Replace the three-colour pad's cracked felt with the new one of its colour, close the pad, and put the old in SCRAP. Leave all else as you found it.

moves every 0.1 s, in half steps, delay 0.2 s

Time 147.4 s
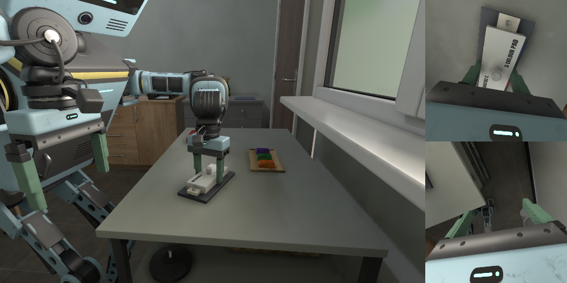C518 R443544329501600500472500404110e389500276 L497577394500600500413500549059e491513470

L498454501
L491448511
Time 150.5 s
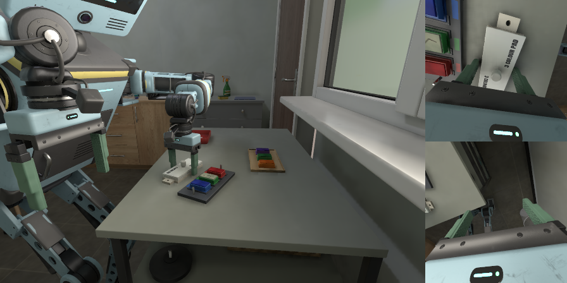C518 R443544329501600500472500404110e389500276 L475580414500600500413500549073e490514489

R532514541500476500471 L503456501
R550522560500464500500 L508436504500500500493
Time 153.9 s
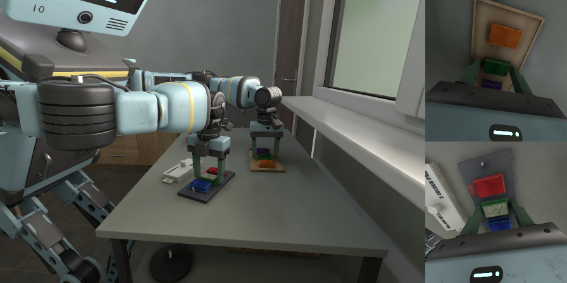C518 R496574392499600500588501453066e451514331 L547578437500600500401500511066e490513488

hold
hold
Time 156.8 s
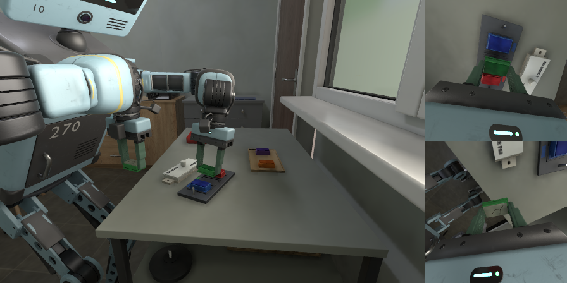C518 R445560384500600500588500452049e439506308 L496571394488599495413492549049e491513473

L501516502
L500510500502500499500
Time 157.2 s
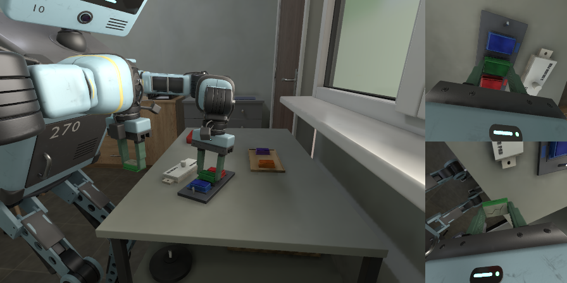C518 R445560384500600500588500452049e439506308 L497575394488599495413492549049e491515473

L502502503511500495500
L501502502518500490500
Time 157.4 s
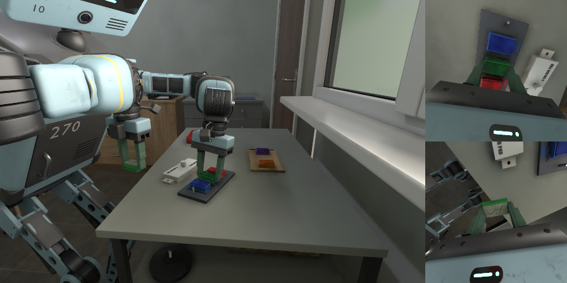C518 R445560384500600500588500452049e439506308 L497575394488599495413492549049e491515473

L503502498513500491500
L505502497504500492500
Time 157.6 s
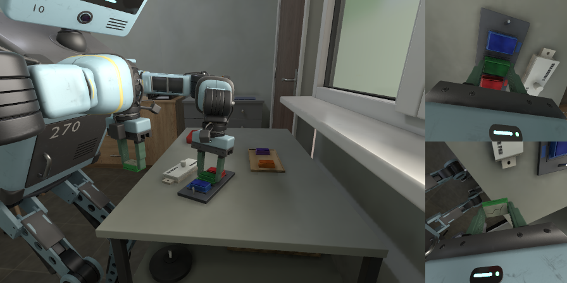C518 R445560384500600500588500452049e439506308 L497576394491600500413492549049e491513469

L503504498497500492500
R500500500 L503504498493500490500
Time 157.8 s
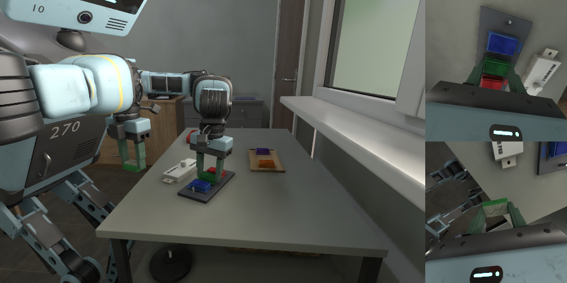C518 R445560384500600500588500452049e439506308 L497576394494600504413492548049e490513468

L502504499494500492500
L500504500497500495500
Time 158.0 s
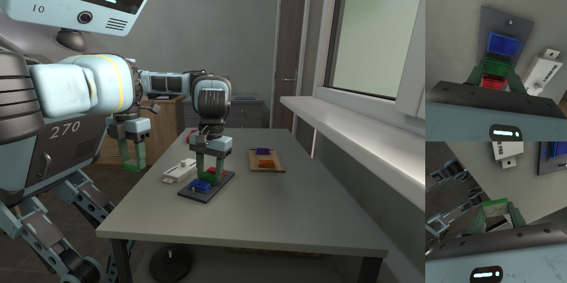C518 R445560384500600500588500452049e439506308 L497576394497600503413496549049e490513469

L500504500498500497500
hold
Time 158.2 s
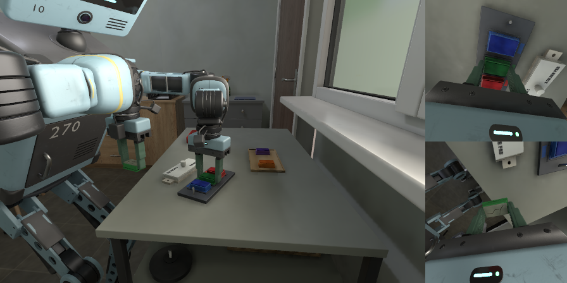C518 R445560384500600500588500452049e439506308 L497576394499600501413498549049e491513469

hold
L502502499500500500512
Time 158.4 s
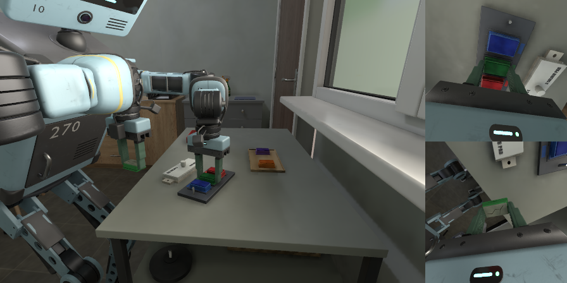C518 R445560384500600500588500452049e439506308 L497576394500600501413500549049e491513470

hold
hold
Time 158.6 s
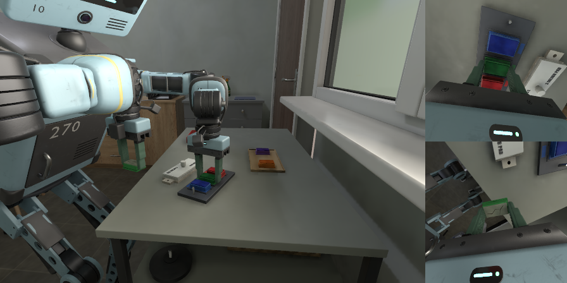C518 R445560384500600500588500452049e439506308 L497576394500600501413500549050e491513470

hold
hold
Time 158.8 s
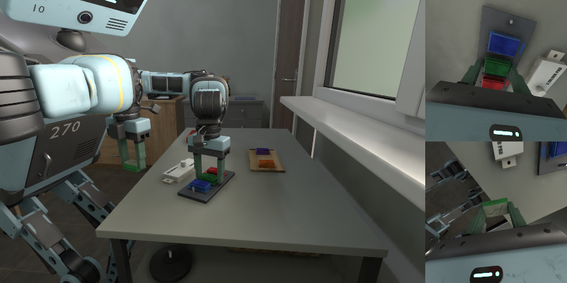C518 R445560384500600500588500452049e439506308 L497577394500600501413500549061e491513470

L497490499
L498476501
L496458505e501472509
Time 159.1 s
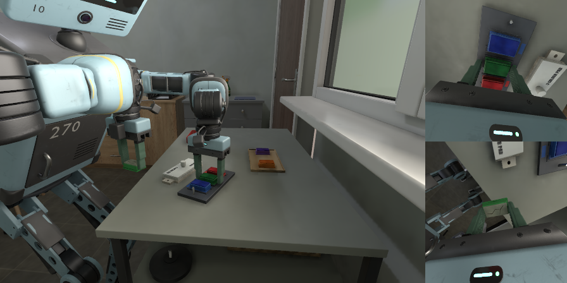C518 R445560384500600500588500452049e439506308 L497577394500600500413500549061e491513470

L490448510500500500515e501466509
L474458525e501474523
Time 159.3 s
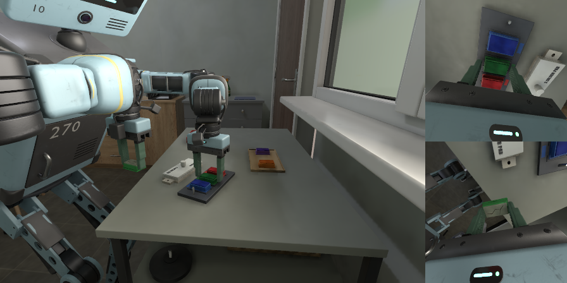C518 R445560384500600500588500452049e439506308 L497573394500600500413500549061e491510471

L456478542e501486545
L442492556e500494558
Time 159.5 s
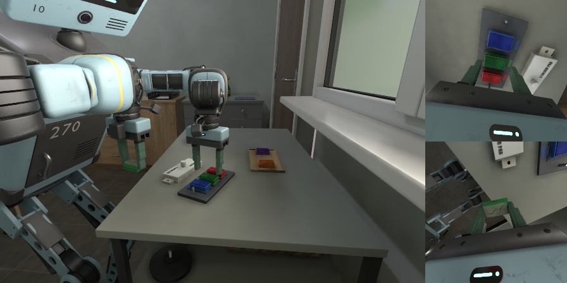C518 R445560384500600500588500452049e439506308 L495567395501600500413500549069e491507473

L434498564e498496562
L438502561
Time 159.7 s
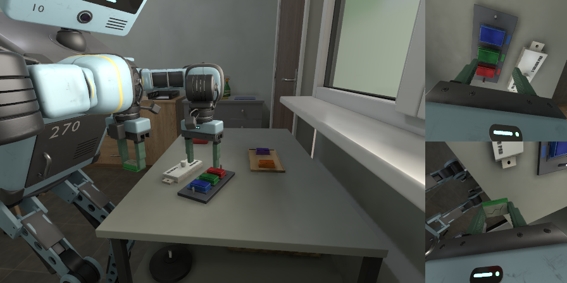C518 R445560384500600500588500452049e439506308 L491566399501600500413500549076e491506476

L447506550
L463510535
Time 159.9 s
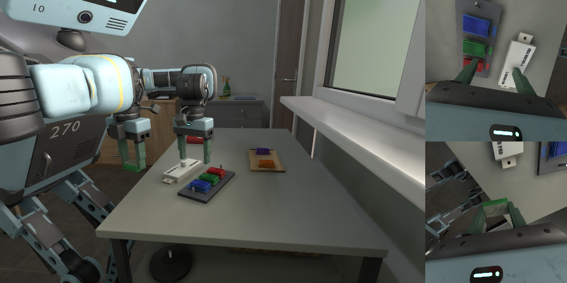C518 R445560384500600500588500452049e439506308 L484566406501600500413501549076e491506483

L479510519
L493508507
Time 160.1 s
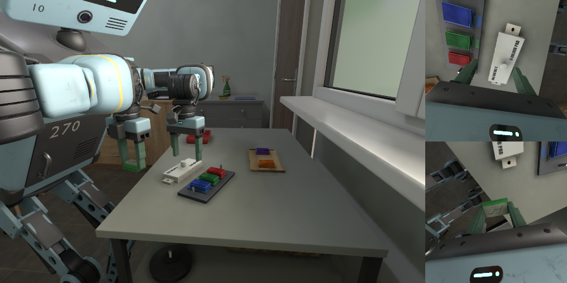C518 R445560384500600500588500452049e439506308 L478566412501600500413501549076e490506488

hold
L500500500
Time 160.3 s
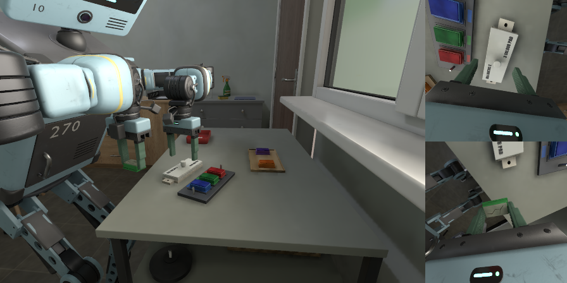C518 R445560384500600500588500452049e439506308 L476567414500600500413500549076e490507490

hold
L500502500
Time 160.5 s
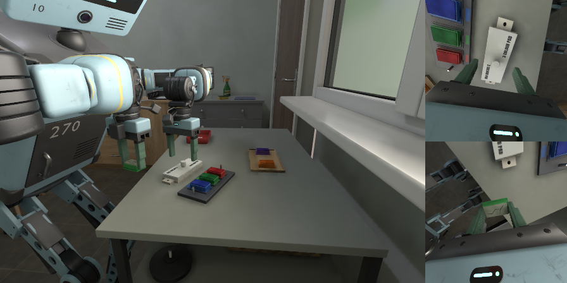C518 R445560384500600500588500452049e439506308 L476568414500600500413500549076e490507490

L502510499
L502520499
L500532500
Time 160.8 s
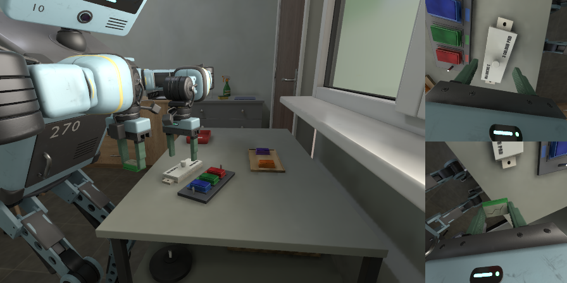C518 R445560384500600500588500452049e439506308 L476568414500600500413500549076e490507490

L500544500
L500542500
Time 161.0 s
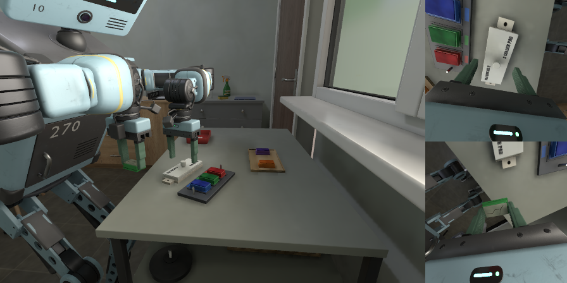C518 R445560384500600500588500452049e439506308 L476571414500600500413500549076e490510489

L500534500
L500522500
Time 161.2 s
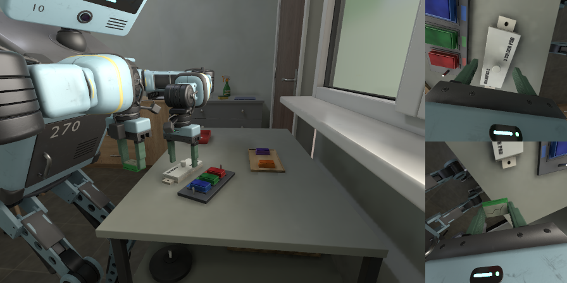C518 R445560384500600500588500452049e439506308 L476574414500600500413500549076e490511489

L500514500
L500506500
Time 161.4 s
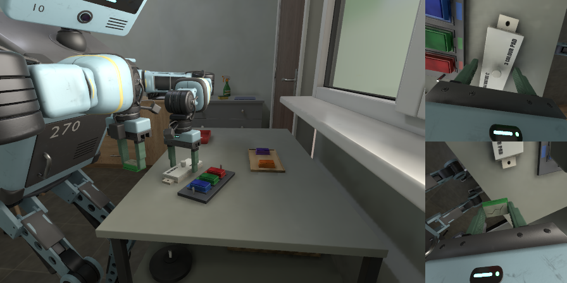C518 R445560384500600500588500452049e439506308 L476579414500600500413500549076e490514489

Le501494502
L500500500500500500469
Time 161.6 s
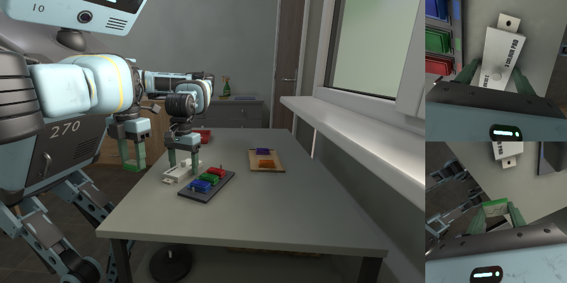C518 R445560384500600500588500452049e439506308 L476580414500600500413500549076e490514489

hold
hold
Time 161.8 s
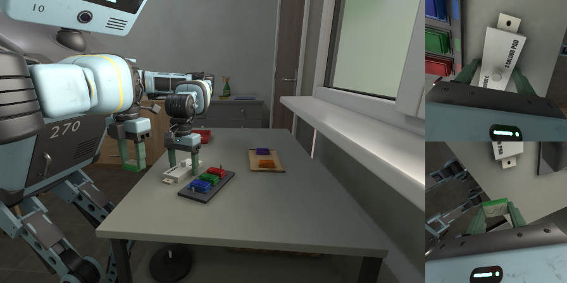C518 R445560384500600500588500452049e439506308 L476580414500600500413500549076e490514489

hold
L500498500
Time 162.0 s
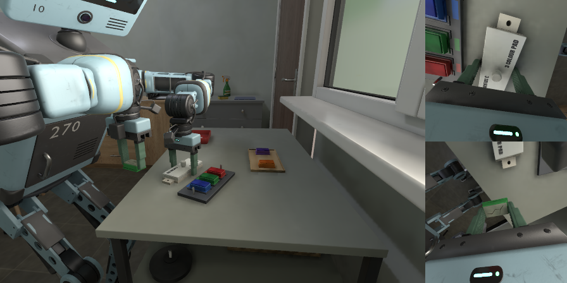C518 R445560384500600500588500452049e439506308 L476580414500600500413500549062e490514489

L500490500
L500480500
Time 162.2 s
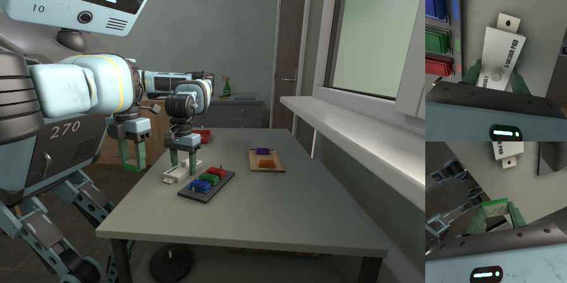C518 R445560384500600500588500452049e439506308 L476580414500600500413500549059e490514489

L500462500
L502448499
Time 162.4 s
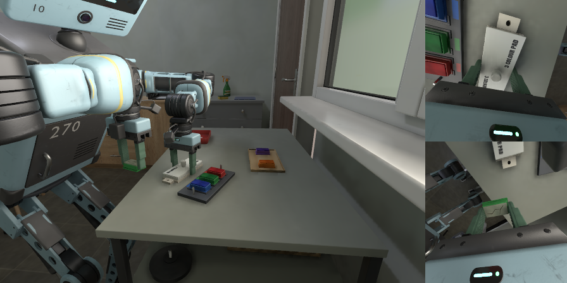C518 R445560384500600500588500452049e439506308 L476579414500600500413500549059e490513489

L510448490
L521458478
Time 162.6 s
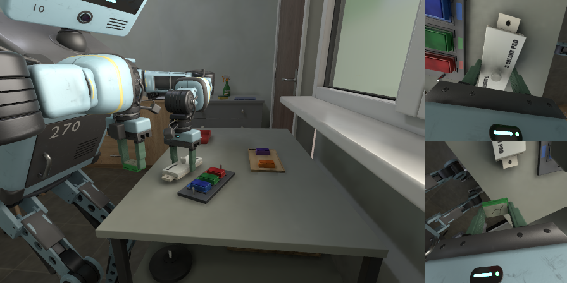C518 R445560384500600500588500452049e439506308 L476574414500600500413500549059e490510489

L539474461
L555490446e504492456
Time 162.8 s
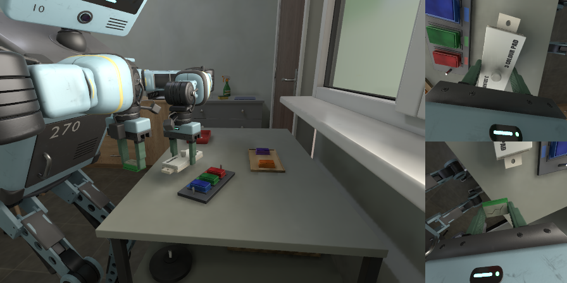C518 R445560384500600500588500452049e439506308 L477569413500600500413500549059e490508488

L564498437498500501500e503496447
L563502436e501500441
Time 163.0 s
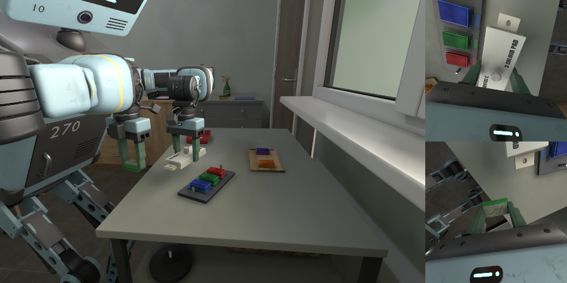C518 R445560384500600500588500452049e439506308 L482567408500600501413500549059e491507483

L552508448
L539514461
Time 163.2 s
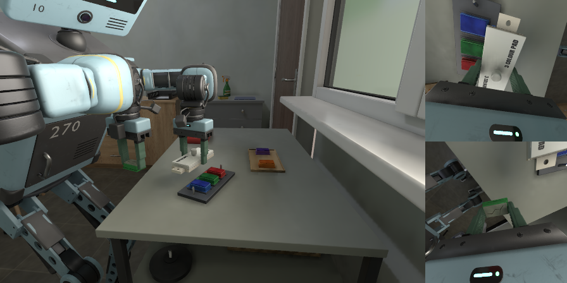C518 R445560384500600500588500452049e439506308 L489567401499600500413499549059e491507476

L523516477
L509514489
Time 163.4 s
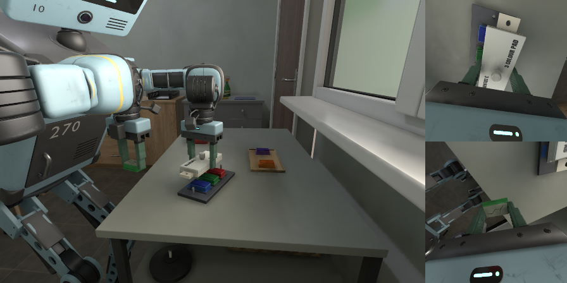C518 R445560384500600500588500452049e439506308 L493567397499600500413499549059e491507474

L505508497
hold
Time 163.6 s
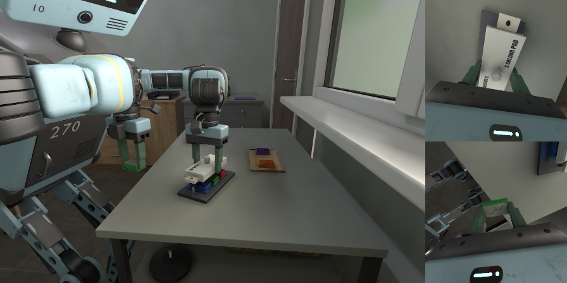C518 R445560384500600500588500452049e439506308 L496569394499600500413500549059e491509471

hold
hold
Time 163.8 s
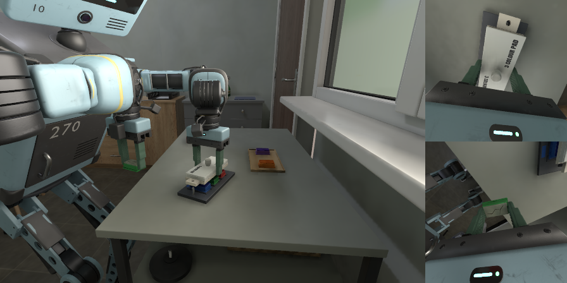C518 R445560384500600500588500452049e439506308 L497570394500600500413500549059e491509470

L498502501
L498508501
L500510500
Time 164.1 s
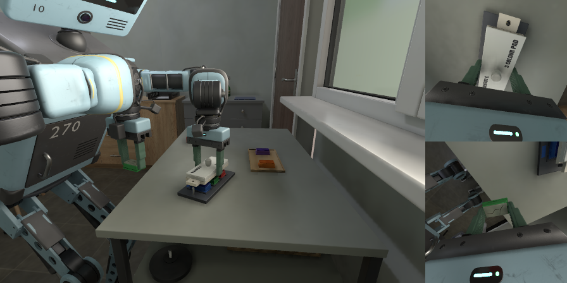C518 R445560384500600500588500452049e439506308 L497570394500600500413500549059e491509470

L500510500
L500510500
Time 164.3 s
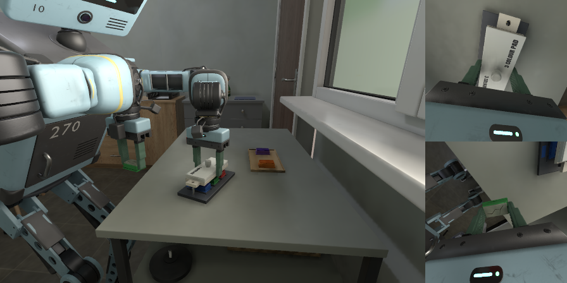C518 R445560384500600500588500452049e439506308 L497571394500600500413500549059e491510470

L500512500
L500514500
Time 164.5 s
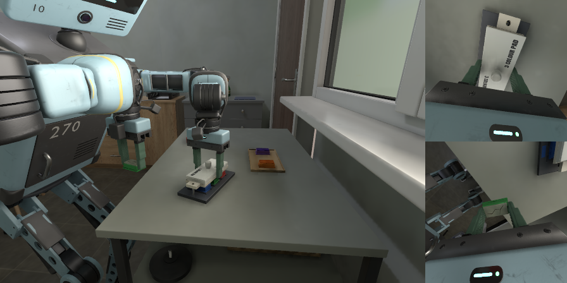C518 R445560384500600500588500452049e439506308 L497572394500600500413500549059e491510470

L500514500
L500512500
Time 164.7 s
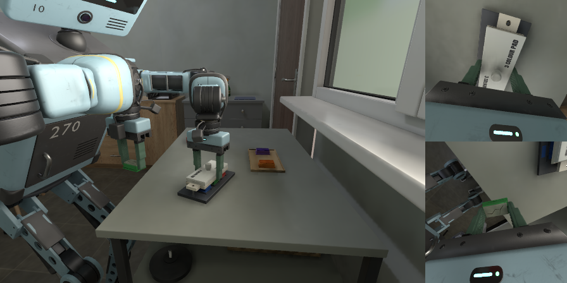C518 R445560384500600500588500452049e439506308 L497574394500600500413500549059e491511470

L500510500
L500506500
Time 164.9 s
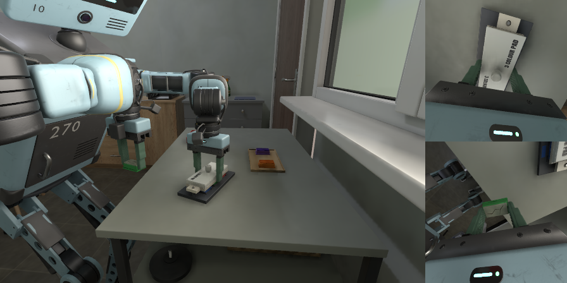C518 R445560384500600500588500452049e439506308 L497576394500600500413500549059e491512470

L500504500
hold
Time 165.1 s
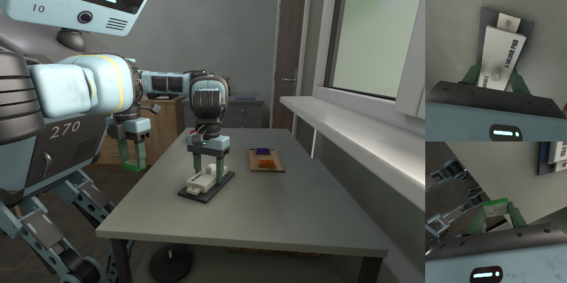C518 R445560384500600500588500452049e439506308 L497577394500600500413500549059e491513470

hold
L500502500498500501515
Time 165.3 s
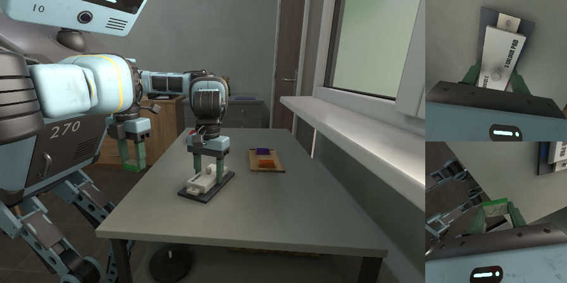C518 R445560384500600500588500452049e439506308 L497577394500600500413500549059e491513470

hold
hold
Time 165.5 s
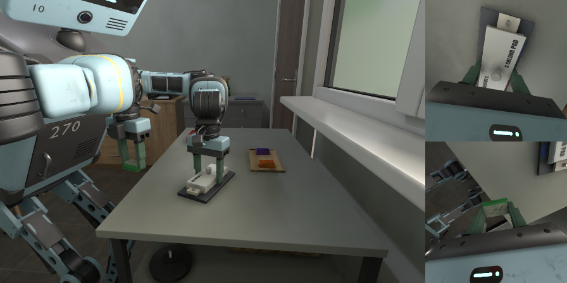C518 R445560384500600500588500452049e439506308 L497577394500600500413500549064e491513470

hold
L500494500
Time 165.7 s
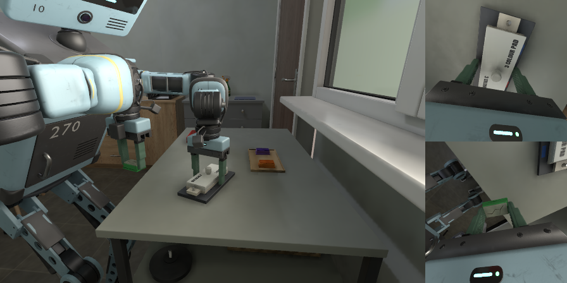C518 R445560384500600500588500452049e439506308 L497577394500600500413500549074e491513470

L500484500
L500464500
L501442502e501464502
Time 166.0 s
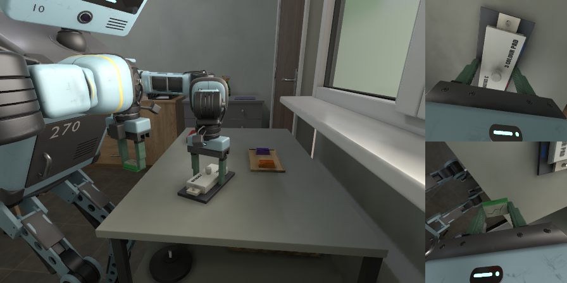C518 R445560384500600500588500452049e439506308 L497577394500600500413500549074e491513470

R505500504500502500500 L510432508500502500536e501458504
R515500512500508500500 L523434520e501466519
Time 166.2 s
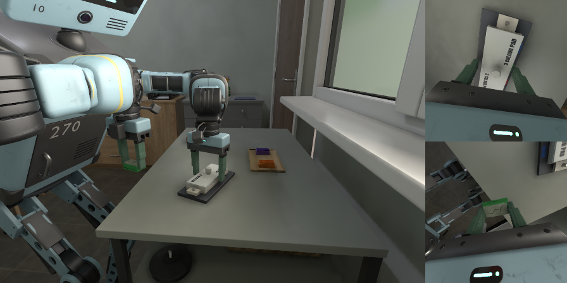C518 R445560384500600500588500452049e439506308 L497573394500600499413500549074e491511471

R533500528500518500500e520494530 L542448537e500474529
R554500548500530500500e531492549 L559462552
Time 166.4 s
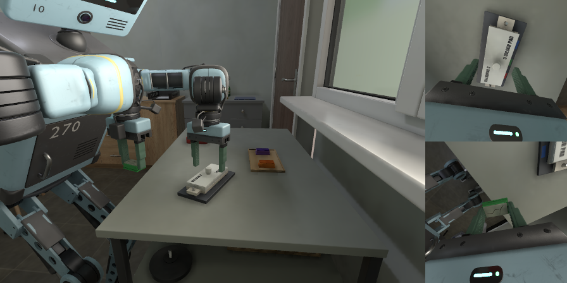C518 R446560384500600500588500452049e439506308 L497566394500600500413500549081e491507471

R573500562500540500500e537492565 L571468558
R582502568501546502500 L576474562
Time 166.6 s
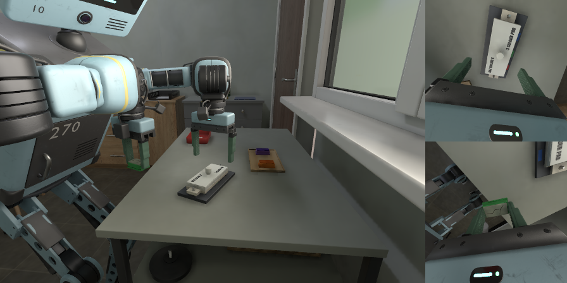C518 R449560387500600500585500447049e441505311 L502560398500600500413500549109e491504475

R583502569500546500500 L575474560
R584502571500546500500 L573476562
